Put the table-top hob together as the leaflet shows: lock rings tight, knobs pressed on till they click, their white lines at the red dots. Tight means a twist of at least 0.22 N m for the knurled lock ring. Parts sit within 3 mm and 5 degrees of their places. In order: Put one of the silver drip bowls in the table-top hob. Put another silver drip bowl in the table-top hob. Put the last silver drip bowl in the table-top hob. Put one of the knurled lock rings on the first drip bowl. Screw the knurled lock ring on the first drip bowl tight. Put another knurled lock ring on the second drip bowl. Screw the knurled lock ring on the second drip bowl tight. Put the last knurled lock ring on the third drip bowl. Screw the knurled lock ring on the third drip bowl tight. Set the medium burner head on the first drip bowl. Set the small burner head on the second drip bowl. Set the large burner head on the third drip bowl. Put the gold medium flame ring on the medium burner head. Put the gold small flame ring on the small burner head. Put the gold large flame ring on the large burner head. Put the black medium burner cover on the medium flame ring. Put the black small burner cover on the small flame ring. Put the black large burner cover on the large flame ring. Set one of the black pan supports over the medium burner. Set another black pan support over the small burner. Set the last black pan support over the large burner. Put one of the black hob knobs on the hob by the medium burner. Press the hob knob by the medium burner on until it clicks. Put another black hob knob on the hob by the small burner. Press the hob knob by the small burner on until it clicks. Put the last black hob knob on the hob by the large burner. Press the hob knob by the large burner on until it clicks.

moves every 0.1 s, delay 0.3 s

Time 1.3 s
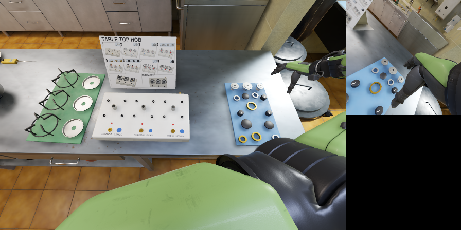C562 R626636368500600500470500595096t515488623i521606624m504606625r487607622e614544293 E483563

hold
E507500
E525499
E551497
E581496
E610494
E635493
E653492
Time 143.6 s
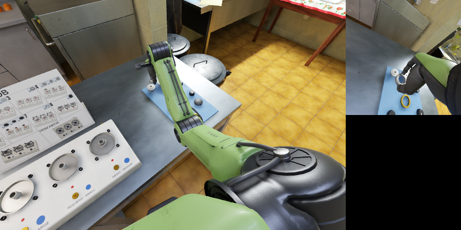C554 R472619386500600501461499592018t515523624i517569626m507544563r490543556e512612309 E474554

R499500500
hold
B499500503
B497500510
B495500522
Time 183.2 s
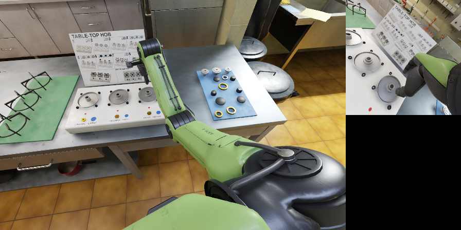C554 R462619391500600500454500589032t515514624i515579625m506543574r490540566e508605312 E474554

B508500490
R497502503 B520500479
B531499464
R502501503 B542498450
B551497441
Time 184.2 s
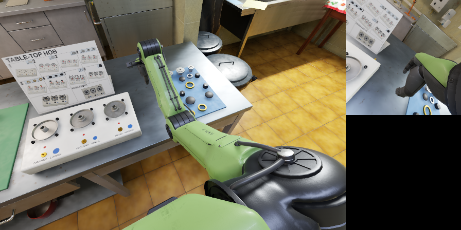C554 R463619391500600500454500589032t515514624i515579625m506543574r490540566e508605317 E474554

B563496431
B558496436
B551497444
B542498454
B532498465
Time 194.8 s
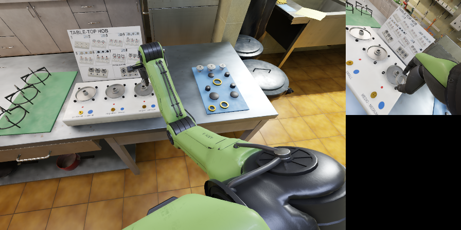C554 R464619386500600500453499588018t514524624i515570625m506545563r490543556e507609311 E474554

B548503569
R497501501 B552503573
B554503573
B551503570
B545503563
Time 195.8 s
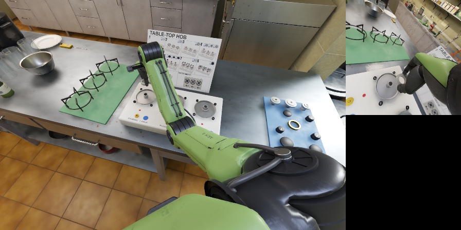C554 R464620385500600500453500588018t514524624i515570625m506545563r490543556e508608309 E474554

R501499498
hold
hold
hold
hold
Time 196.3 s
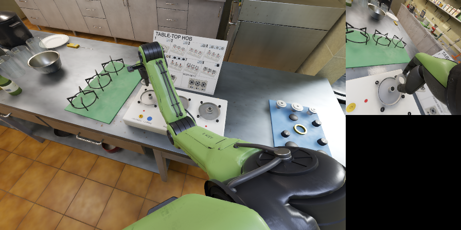C554 R464619386500600500453500588018t514524624i515570625m506545563r490543556e507609310 E474554

hold
hold
hold
R503510501500501500500
R506521502500502500500
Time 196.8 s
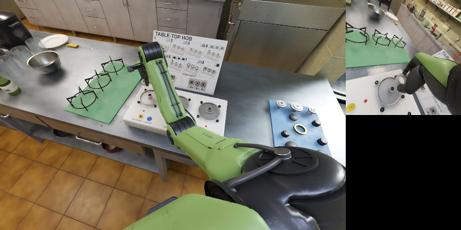C554 R464619386500600500453500588018t514524624i515570625m506545563r490543556e507609310 E474554

R507532503500502500500
R505537503500502500500
R503536501
R501529500
R500516500
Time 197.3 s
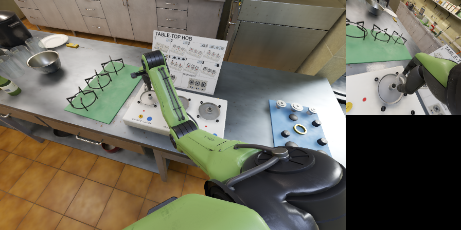C554 R466632387500600500456500590018t514524624i515570625m506545563r490544556e510613307 E474554

hold
hold
hold
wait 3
R500501500
R500503500
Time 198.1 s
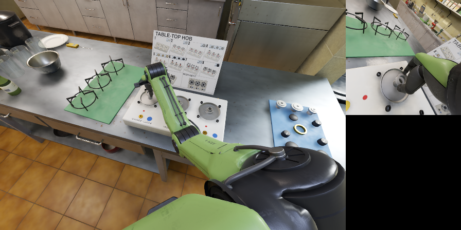C554 R467640387500600500456500590018t514524624i515570625m506545563r490544556e512615305 E474554

R500504500
R500504500
R500505500
R500505500
R500505500
R500505500
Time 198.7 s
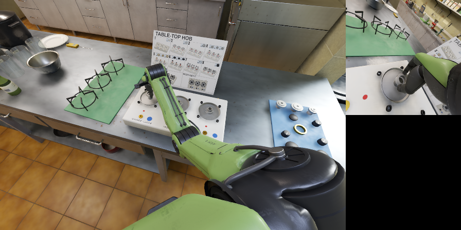C554 R467642387500600500456500590018t514524624i515570625m506545563r490544556e512615305 E474554

R500505500
R500505500
R500505500t503526492
R500504500
R500504499
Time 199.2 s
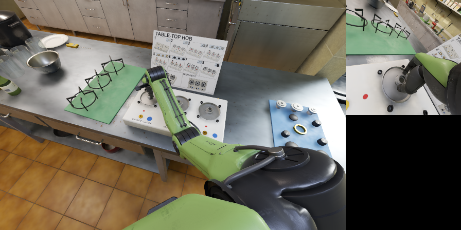C554 R467644387500600500456500590018t514524624i515570625m506545563r490544556e512616304 E474554

R500505499
R500504500
hold
R500501500
hold
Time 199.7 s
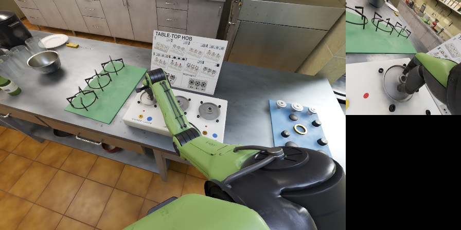C554 R467646387500600500456500590018t514524624i515570625m506545563r490544556e512616304 E474554

hold
R500502501t502513497i502487497
R500502502t500499500i500499500
Rt500499500i500502500
Rt500498500i500503500
Rt500498500i500504500
Rt500492500i500508500m500499503r500499502
Rt500488499i500509500m500499506r500499505
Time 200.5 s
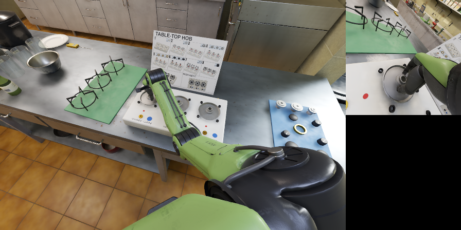C554 R467647387500600500456500590023t514521625i515572625m506545563r490544556e512616304 E474554

R495498494497498498500t501491500r500499505
R488495485491494495500t501496500m500500506r500499505
R490495483490494495500m500500505r500499504
R502497489495499497500t500501500m500499505r500498504
R517500495499505499500
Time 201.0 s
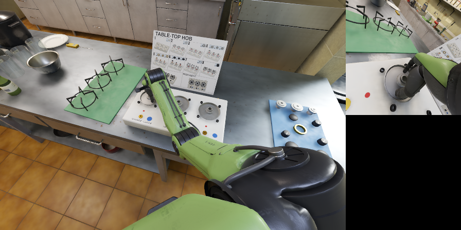C554 R465646384503600494453507588038t515510624i515582625m506544569r490542562e510615305 E474554

R527500497500509500500r500499502
R531500494499509500500
R530501487499508499500i498486501
R518501478499502500500i500479502
R495500471500494500500i502481501
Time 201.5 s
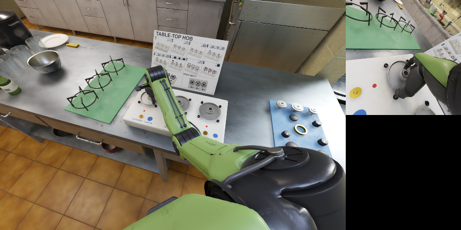C554 R473645380505599490459511591045t515511624i515599624m506543574r490540566e515617303 E474554

R475499483500488500500i501496500
R464501505499488499500i500503500
R472501522i500506500
R493500525500502500500
R512499517501507501500
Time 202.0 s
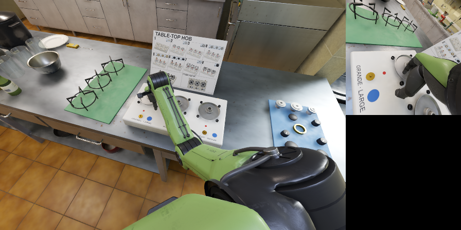C554 R468646374506599490451512586035t515511624i515579625m506543574r490540566e512619299 E474554

R524499506501510501500
R532500498500510500500
R533500489500508499500i496488500
R522500479500503499500i497479501
R498500470500494500500i501478501
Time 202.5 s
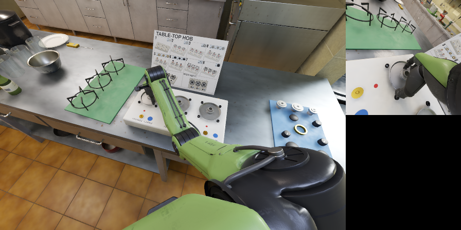C554 R472645381505599490459511591045t515511624i517600624m506543574r490540566e515617303 E474554

R476499481500489500500i501493500
R464501504499489499500i501502500
R472501522i500505500
R493501525500501500500
R512499517500507500500i500502500
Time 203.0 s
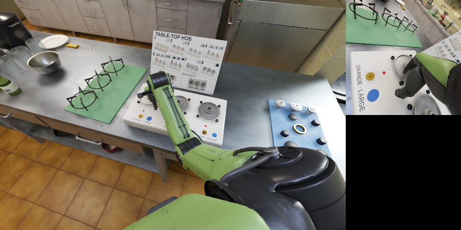C554 R468645374506599490451512586035t515511624i515578625m506543574r490540566e512619300 E474554

R525498506501510500500
R532500498501510500500i498498500
R534501489500509500500i498488501
R522500479499503500500i498479502
R498500470499494500500i500478502
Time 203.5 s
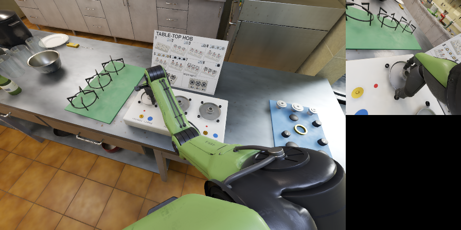C554 R472645381505599490459511590045t515511624i517599624m506543574r490540566e515617303 E474554

R476499481500489500500i500490500
R464501504500488500500i500501500
R472501521i500505500
R494501525499502500500i500505500
R513500518500507500500
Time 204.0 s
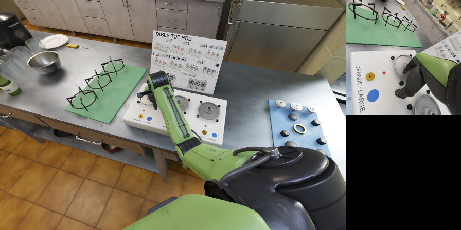C554 R468645374506599490451511586034t515511624i515577626m506543574r490540566e512619300 E474554

R525498507501510500500i499502500
R532499497501510500500i498498499
R534501489500509500500i498488500
R522501479499503499500i498479501
R498500470499494500500i500479501
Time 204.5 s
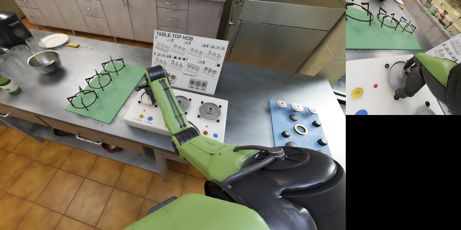C554 R472645381505599490459511590045t515511624i517599624m506543574r490540566e515617303 E474554

R475499481500489500500i500494500
R464501504500488500500i500502500
R473500521i500505500
R494500525499502500500i500504500
R512500518500507500500
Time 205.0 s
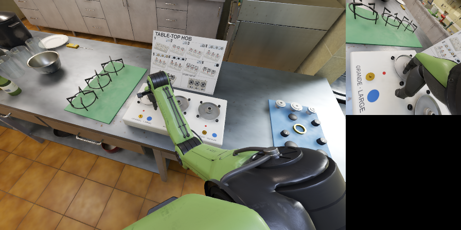C554 R468645374506599490451511586035t515511624i515579625m506543574r490540566e512619300 E474554

R524499508501510500500
R531500503500510500500
R530501501500510500500i498489501
R520501505i499483501
R500500513i500487501
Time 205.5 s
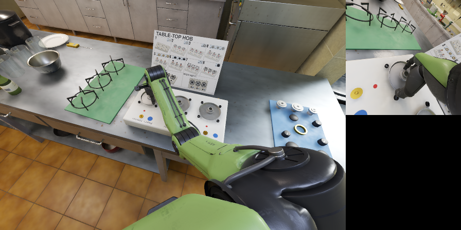C554 R472645382505599490459511591043t515511624i516596624m506543574r490540566e515616304 E474554

R483501517503497501500i500498500
R475504511509493503500i500502500
R480505503510493504500i500504500
R491502498
R498499499502499501500
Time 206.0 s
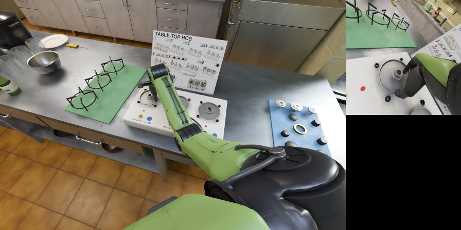C554 R470646387503600495459506591036t515511624i515580625m506543574r490540566e514615306 E474554

R500500500
hold
hold
hold
hold
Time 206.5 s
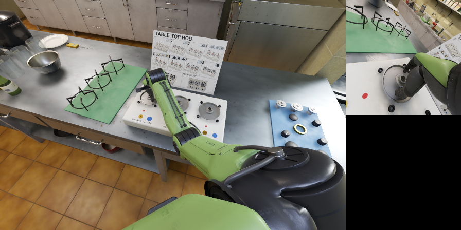C554 R467647387500600500456500590037t515511624i514583626m506543574r490540566e513616304 E474554

R492497490494496497500
R486495481489493495500
R494495485492496496500
R510499493497502498500
R523500497499507500500
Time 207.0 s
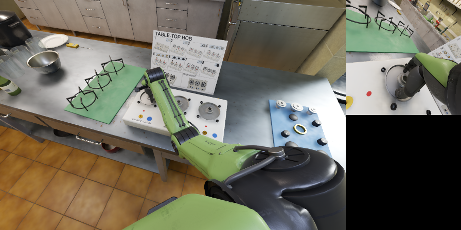C554 R464646383504600492452509587037t515511624i514583626m506543574r490540566e509614305 E474554

R529500496500509500500
R531501491499509500500i498490500
R526501482499506500500i499482501
R506500474499498500500i502480501
R484499475500490500500i501492500
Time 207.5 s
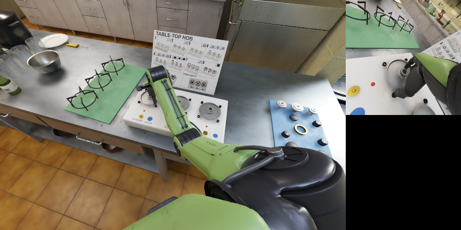C554 R474645380505599490461511591044t515511624i513596624m506543574r490540566e516618302 E474554

R469501494500488499500i500501500
R466501515500490500500i500505500
R482500524499498500500
R502500522500505500500
R519499513500509500500
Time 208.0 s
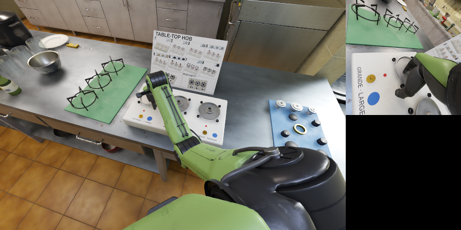C554 R467645375506599490450511586036t515511624i515580625m506543574r490540566e511618300 E474554

R529499506501510500500
R531501502500510500500i498493500
R527501502500508500500i498485501
R510500508i499484501
R490499517501499500500i499493500
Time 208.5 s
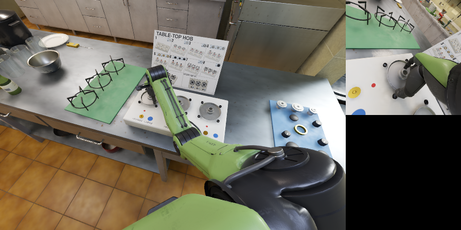C554 R472645382505599490459511591043t515511624i516596624m506543574r490540566e514616304 E474554

R477503515506495502500i500501500
R476506507510493504500
R486504500508495504500
R495499498504498502500
hold
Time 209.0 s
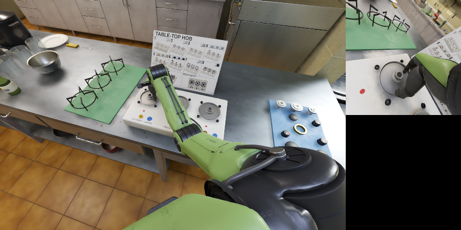C554 R469647387502600496458504591036t515511624i515581625m506543574r490540566e513615305 E474554

hold
hold
hold
hold
hold
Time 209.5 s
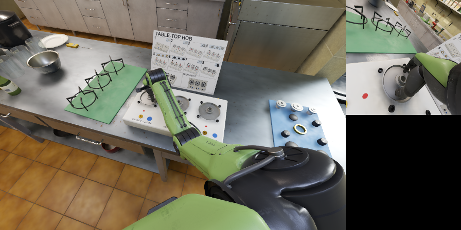C554 R467647387500600500456500590037t515511624i515582625m506543574r490540566e513616304 E474554

R492498490494496497500
R486496482489492494500
R494496485492496496500
R510498493497502498500
R523500497499507500500
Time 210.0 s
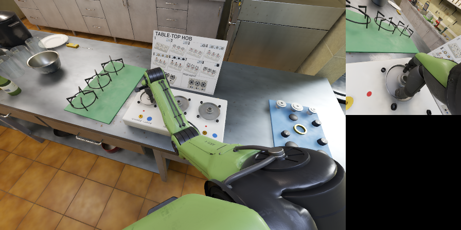C554 R464646383504600492452509587037t515511624i515582625m506543574r490540566e509614305 E474554

R528500499500509500500
R529501501500509500500i498491500
R523501501499508500500i498484501
R507499509499504500500i500484500
R490500518501499500500i500495500
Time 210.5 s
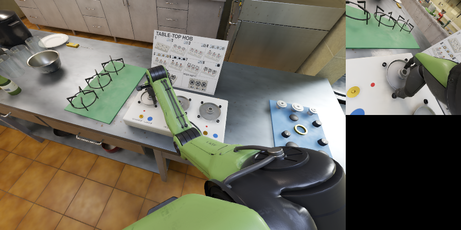C554 R474646382505599490461511591042t515511624i515593625m506543574r490540566e515617303 E474554

R478503516506494502500i500502500
R476505507511492504500
R485503499509495504500
R495500498
hold
